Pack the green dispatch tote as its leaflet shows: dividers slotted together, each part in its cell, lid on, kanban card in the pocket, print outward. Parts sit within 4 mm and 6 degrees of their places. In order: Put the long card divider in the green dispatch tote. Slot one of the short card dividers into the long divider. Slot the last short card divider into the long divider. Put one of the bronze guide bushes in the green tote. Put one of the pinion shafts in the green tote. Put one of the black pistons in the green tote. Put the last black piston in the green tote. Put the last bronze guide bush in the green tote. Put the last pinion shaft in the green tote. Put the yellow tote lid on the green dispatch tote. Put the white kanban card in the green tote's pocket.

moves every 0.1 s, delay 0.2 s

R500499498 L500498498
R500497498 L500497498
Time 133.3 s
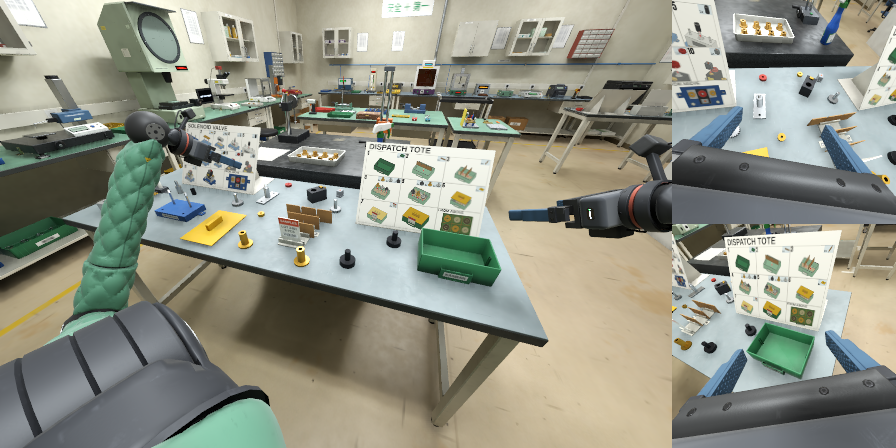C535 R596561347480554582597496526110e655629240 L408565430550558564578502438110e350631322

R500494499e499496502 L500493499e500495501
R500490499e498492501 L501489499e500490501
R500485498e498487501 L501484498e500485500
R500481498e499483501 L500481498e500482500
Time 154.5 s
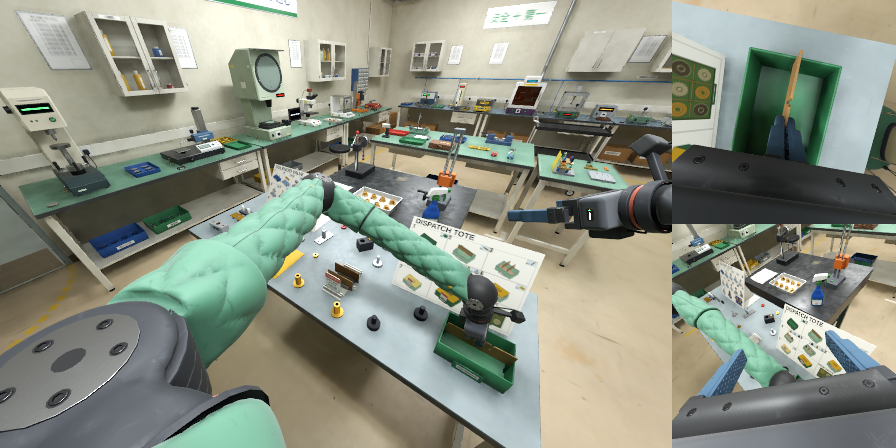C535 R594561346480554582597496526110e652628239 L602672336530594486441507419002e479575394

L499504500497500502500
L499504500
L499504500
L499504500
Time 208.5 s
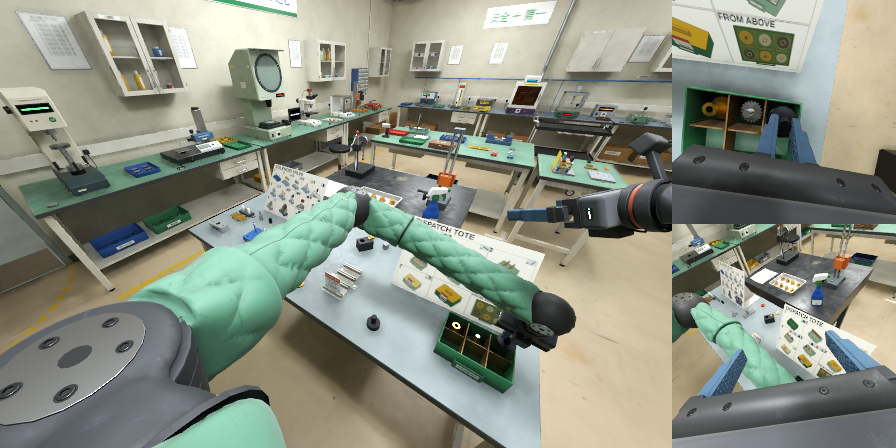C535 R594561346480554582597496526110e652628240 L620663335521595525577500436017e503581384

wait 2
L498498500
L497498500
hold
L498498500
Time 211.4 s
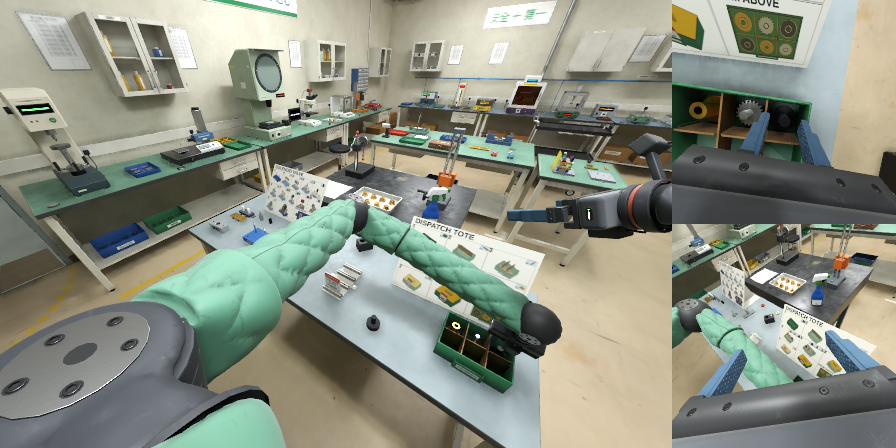C535 R594561346480554582597496526110e652628240 L614670337521594526577501436042e496584387

L443500514499499501500e451498516
L443500514e450498514
L445499513499500501500e449497512
L443499514e446496510
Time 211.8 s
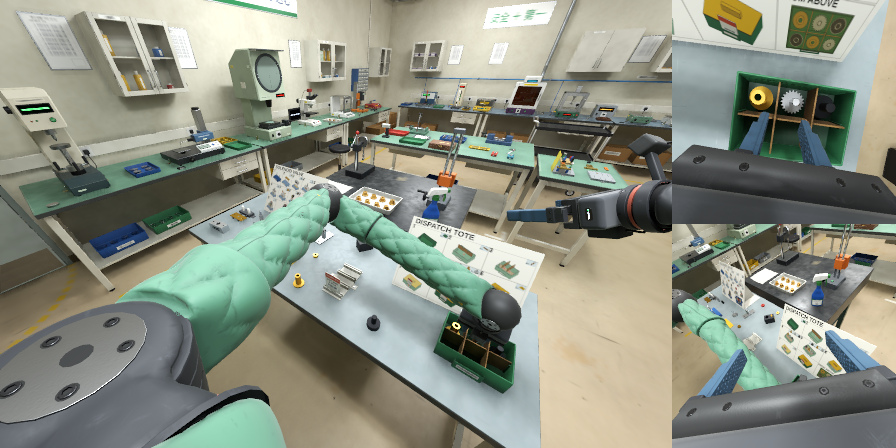C535 R594561346480554582597496526110e653628239 L595668342521595525577500436042e481582392

L443500514e445495508
L443500514499499501500e445496505
L444499514e443495503
L443499514e441495500
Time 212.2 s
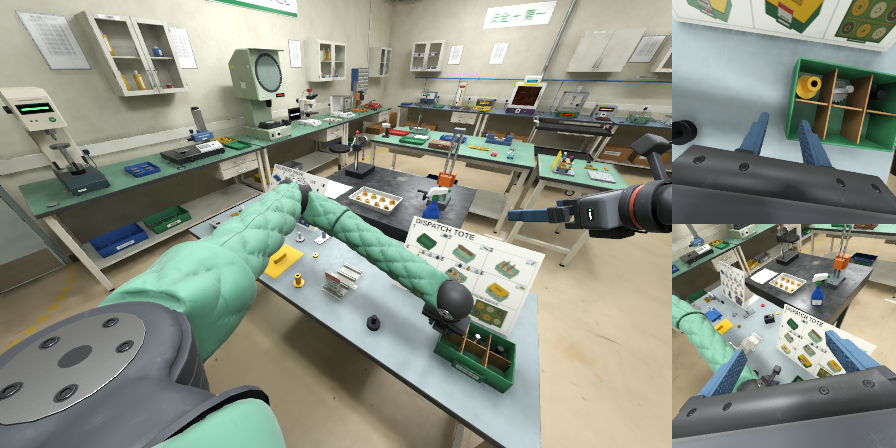C535 R594561346480554582597496526110e653628239 L569668348520595524577500436042e452579397

L445500513e442493498
L445500513499500501500e441492495
L445499513e442493491
L450499512e447494489
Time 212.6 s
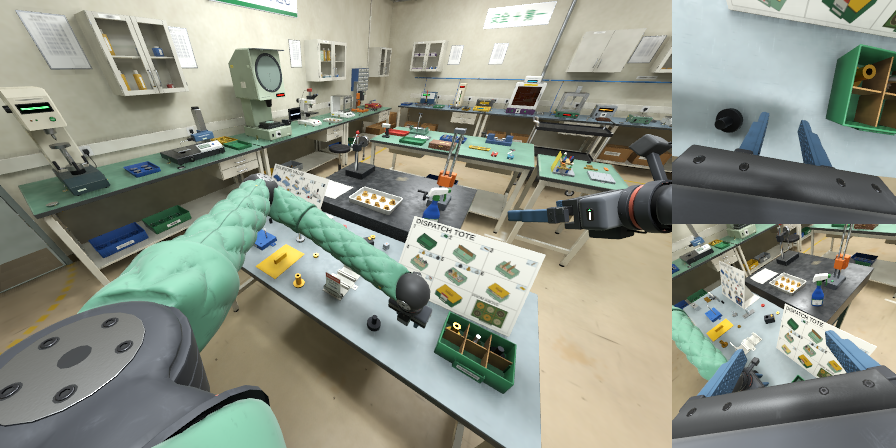C535 R594561346480554582597496526110e653628239 L546668354520595524577500437042e426576396

L461499509
L473499506500500501500
L486499503
hold
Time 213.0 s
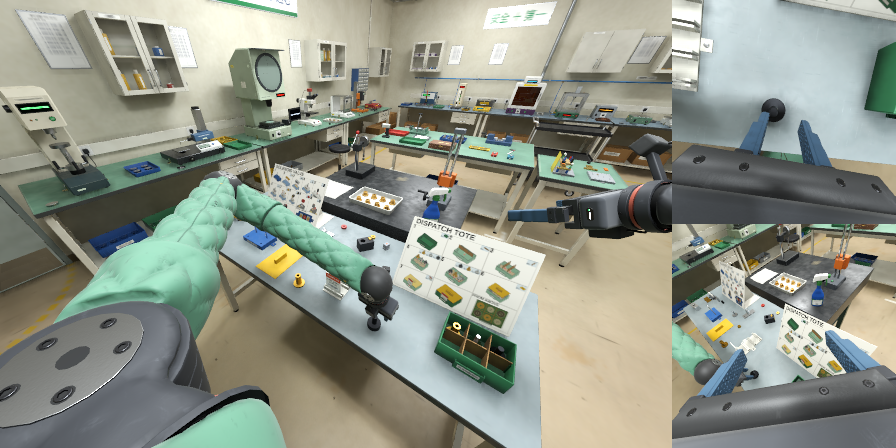C535 R595561346480554582597496526110e654628239 L528668359519595523577499437042e407573392

hold
hold
hold
hold
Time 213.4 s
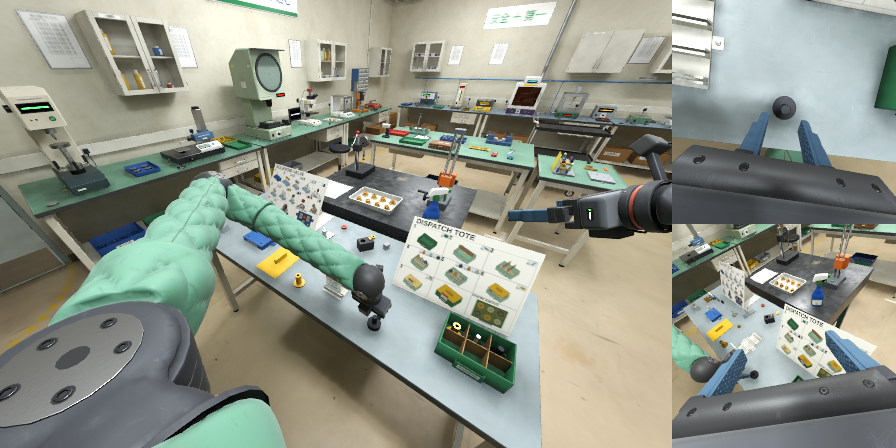C535 R595561346480554582597496526110e654628239 L525668360519596523577500437042e405573391

L500499498
L501499497
hold
L501498498
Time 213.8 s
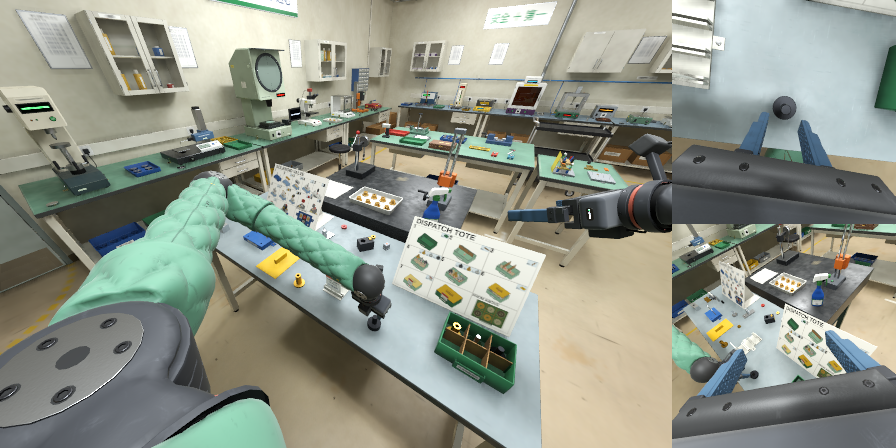C535 R595561346480554582597496526110e654628239 L525668360518596523577500437042e405573391

hold
hold
L503511501
L505523504e513511502
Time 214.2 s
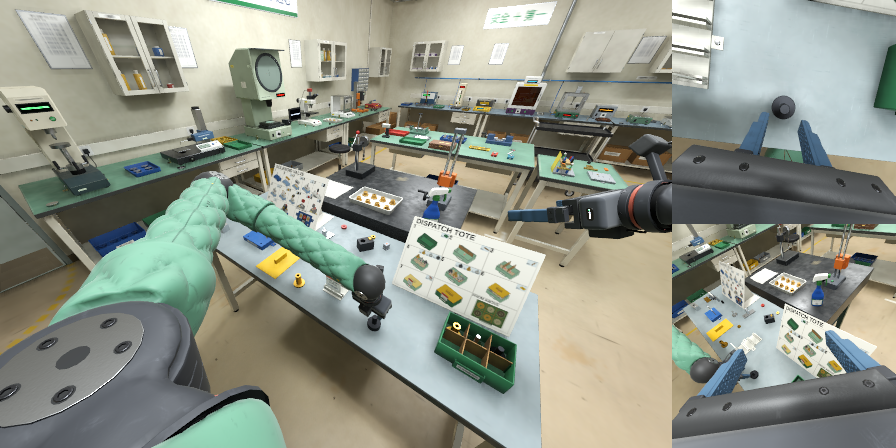C535 R595561346480554582597496526110e653628239 L526668359518596523577500437042e406573391

L506527505e515513502
L505522505e511510502
L503518503e509510501
L503512502e508507501
